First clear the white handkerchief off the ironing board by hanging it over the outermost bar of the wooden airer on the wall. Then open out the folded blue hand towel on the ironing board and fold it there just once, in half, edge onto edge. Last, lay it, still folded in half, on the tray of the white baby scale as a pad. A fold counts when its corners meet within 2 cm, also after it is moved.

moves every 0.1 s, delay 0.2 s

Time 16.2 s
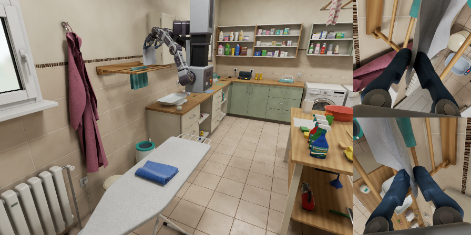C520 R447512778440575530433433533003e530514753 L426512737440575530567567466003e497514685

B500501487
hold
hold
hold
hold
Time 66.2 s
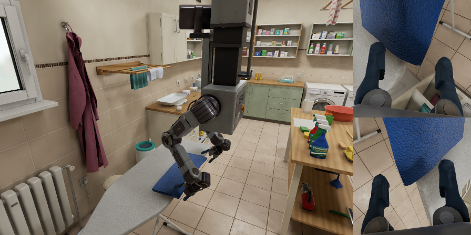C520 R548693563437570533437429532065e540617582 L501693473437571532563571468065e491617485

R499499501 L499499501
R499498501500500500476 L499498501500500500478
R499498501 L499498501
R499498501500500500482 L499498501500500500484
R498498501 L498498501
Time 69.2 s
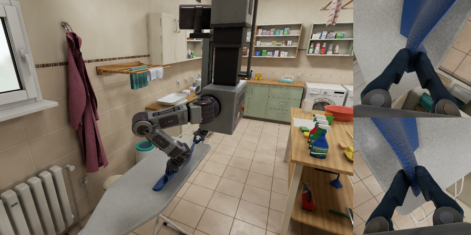C520 R530666573456587522422451540004e544584611 L486667483458588524578548460003e463581447

R489487509499500497500e502495503 L480484498e508510492
R483481512498500496500 L475480501496498497500e491497515
R472472516497500493500 L468472507494498494500
R461465521496500492500 L459466516494498492500
R455463524496500492500 L454464520494499493500
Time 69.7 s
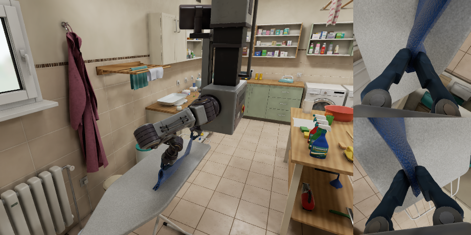C520 R526661575460590520420456541004e551583615 L480660485461589523579545458003e470585427

R453466525496500493500 L453466523495499494500e490464518
R451468526497500494500 L452469526496500494500
R450471527497500495500e493481496 L450470528497500494500
R449472527497500495500e486485492 L449472528498500495500e494473525
R460478521498500496500e487489493 L460477523499500496500
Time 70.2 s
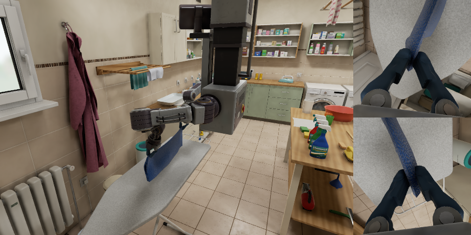C520 R507646586471594515416467543004e552567617 L461646493470594515584533457003e465571436

R477486512e491493495 L476486513
R492495504
hold
hold
hold
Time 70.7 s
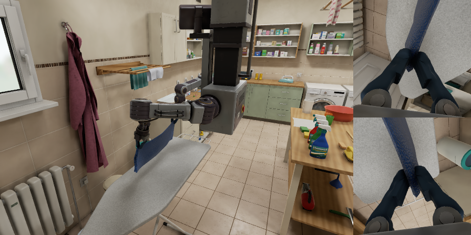C520 R492638594475596513415472544004e548563615 L446638501476596513585527456003e463563443

R501501500
hold
R501502501 L500501500
hold
hold
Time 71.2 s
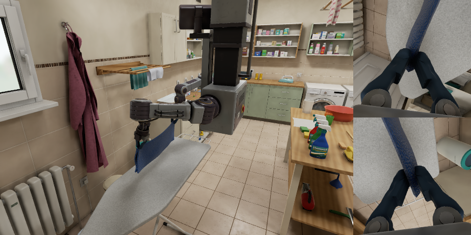C520 R492638594475596513415472544004e548563615 L446638501476596513585528456003e463563443

hold
hold
hold
hold
hold
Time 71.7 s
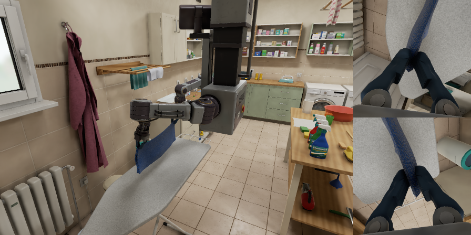C520 R492638594475596513415472544004e548563615 L446638501476596513585528456003e463564443

hold
hold
hold
hold
hold
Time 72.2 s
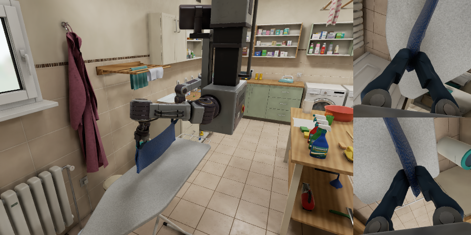C520 R492638594475596513415472544004e548563615 L446638501476596513585528456003e463564443

hold
hold
hold
hold
hold
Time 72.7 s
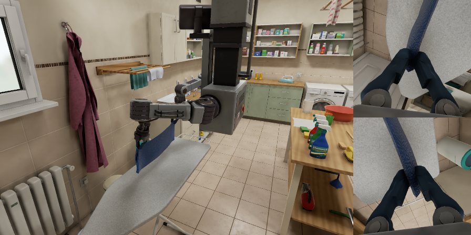C520 R492638594475596513415472544004e548563615 L446638501476596513585528456003e463564443

hold
hold
hold
hold
hold
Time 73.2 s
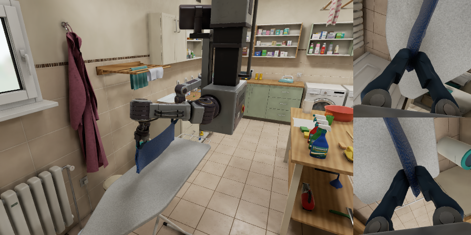C520 R492638594475596513415472544004e548563615 L446638501476596513585528456003e463564443

hold
hold
hold
hold
hold
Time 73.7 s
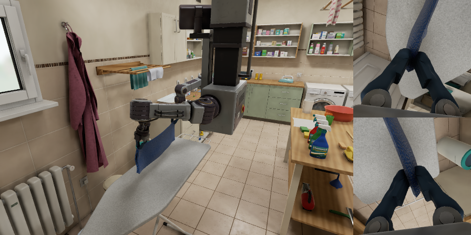C520 R492638594475596513415472544004e548563615 L446638501476596513585528456003e463564443

hold
hold
hold
hold
hold
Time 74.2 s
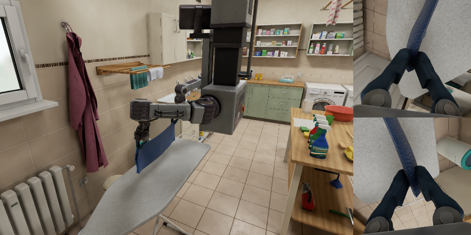C520 R492638594475596513415472544004e548563615 L446638501476596513585528456003e463564443

hold
hold
hold
hold
hold
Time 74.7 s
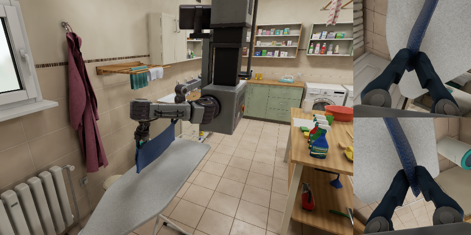C520 R492638594475596513415472544004e548563615 L446638501476596513585528456003e463564443

hold
hold
hold
hold
Le500493503
Le501481507
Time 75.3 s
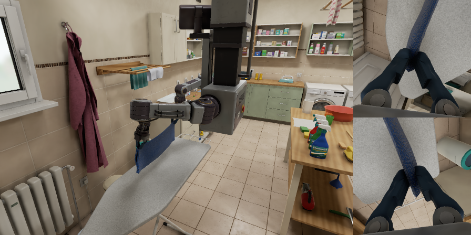C520 R492638594475596513415472544004e548563615 L446638501476596513585528456003e463564443

L500500501e503469511
Le505464515
Le507463518
Le509463521
Le511464524
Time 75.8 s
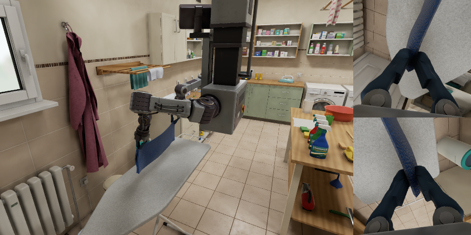C520 R492638594475596513415472544004e548563615 L446638502475596513585528456003e464555446

Le513466527
Le515469530
R500500500499500499500 L500499499e512478523
Le507488513
hold
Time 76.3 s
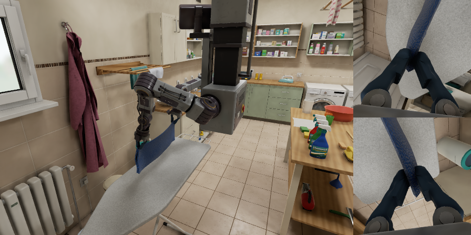C520 R492638594475596513415472544004e548563615 L446638502476596513585528456003e469540457

R500500500500500500500
hold
hold
hold
B500499500
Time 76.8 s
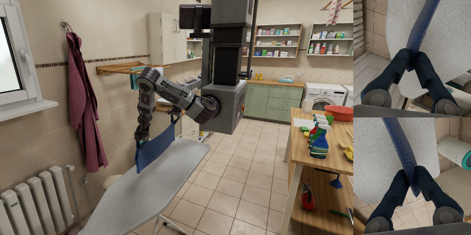C520 R492638594476596512415473544004e548563615 L446638501476596513585528456003e470537460

B501497500
B502494500
B503490500
B504486500
B505482500
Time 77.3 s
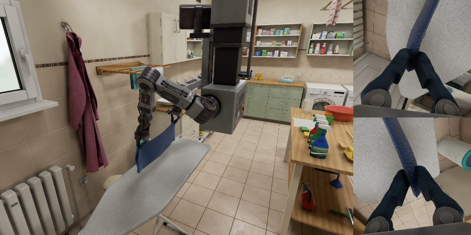C520 R492638595475596512415472544004e548563616 L446638502476596513585528456003e471537462

B507479500
B508476499
B508472499
B509469500
B510465500
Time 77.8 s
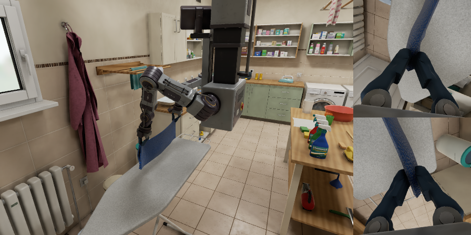C520 R494638605475596513415472544004e550563626 L448638513476596513585528456003e472537472

B512462500
B513459499
B513457499
B514454499
L500500500 B515450500
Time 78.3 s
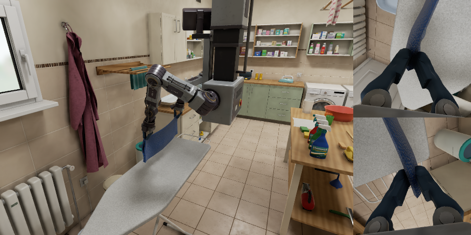C520 R497638625475596513415472544004e554563645 L451638532476596513585528456003e475537491

B516447500
B516445499
B517443499
B518441499
B519438500
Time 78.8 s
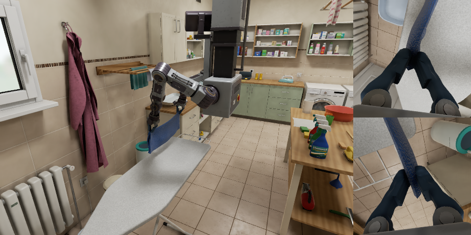C520 R502638649476596513415472544004e559563673 L456638557476596513585528456003e480537519

B519436500
B520434499
B520433499
B521431499
B521430499
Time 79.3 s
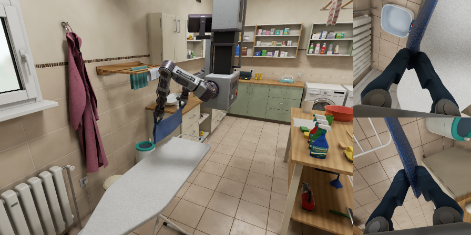C520 R509638686476596513415472545004e565563707 L462638594476596513585528455003e486537553

B522429499
B522428499
B522426499
B522425499
B523425500
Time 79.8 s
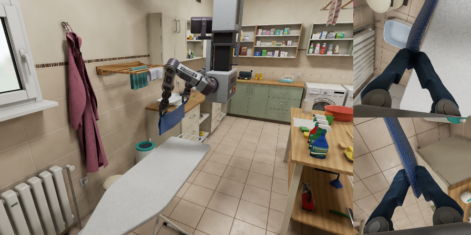C520 R516638725476596513415472545004e572563745 L469638633476596513585528455003e493537591

B523425500
B523425499
B522425499
B522425499
B523425499
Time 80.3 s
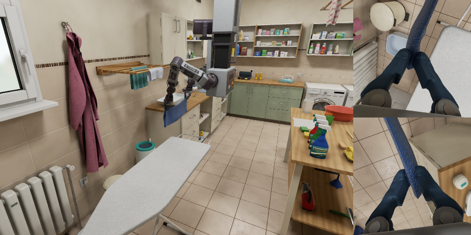C520 R523638766476596513415472545004e580563786 L476638674476596513585528455003e500537633

B523426499
B522426499
B522427499
B522428499
B521430499
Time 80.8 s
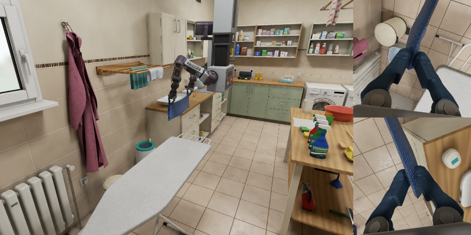C520 R530638803476596513415472545004e588563827 L483638711476596513585528455003e507537673

B521431499
B520433499
B520434500
B519436500
B519438499
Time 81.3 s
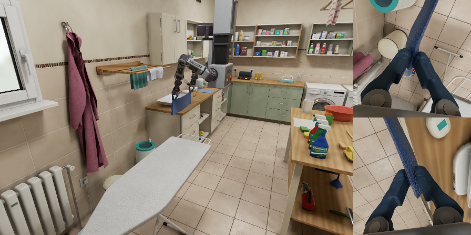C520 R539638845476596513415472546004e595563865 L491638753476596513585528454003e514537712

B518440499
B517442499
B517445500
B516447500
B515450499
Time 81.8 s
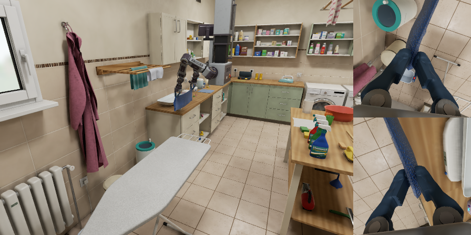C520 R545638878476596513416472546004e602563898 L497638787476596513584528454003e521537745

B514453499
B514456499
B513459500
B511462500
B510465500
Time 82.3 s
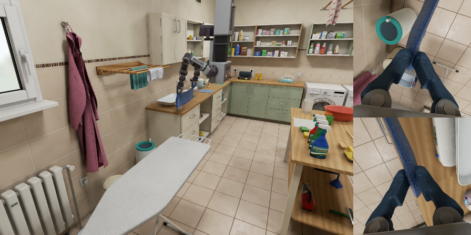C520 R550638903476596513416472546004e607563925 L502638812476596513584528454003e526537772

B509468499
B509472499
B508475500
B507479500
B505482500
